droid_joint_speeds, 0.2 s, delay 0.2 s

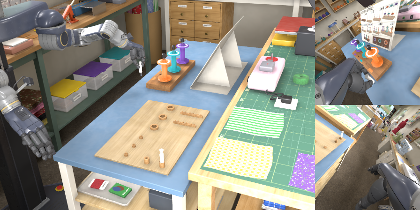R joints 43 49 -34 118 35 -115 18, 457 -257 173, 0 0 -100, 100 0 0, 96, tips 15 -12 123, 21 106 124, 4 106 125, -13 107 122, -28 104 102. L joints 107 73 -79 125 42 -98 85, 326 493 136, 18 -1 -98, -23 -97 -4, 2, tips 16 -36 124, 16 -60 125, 6 -45 63, -10 -43 56, -22 -41 51. Torso joints 528. Base. Camera 1282 -827 808, -48 73 -48, 85 53 -5

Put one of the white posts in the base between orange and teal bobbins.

[0.00, 0.00, 0.01, 0.00, 0.01, 0.00, 0.00, 0.00, 0.000, 0.000, 0.000, 0.000, 0.000, 0.000, 0.000, 0.000, 0.000, 0.000, 0.000, 0.000, 0.000, 0.000, 0.000, -0.05, -0.09, 0.15, -0.74, -0.14, 0.39, -0.46, 1.00, 0.000, 0.000, 0.000, 0.000, 0.000, 0.000, 0.000, 0.000, 0.000, 0.000, 0.000, 0.000, 0.000, 0.000, 0.000, -0.002, 0.000, 0.000, 0.00]
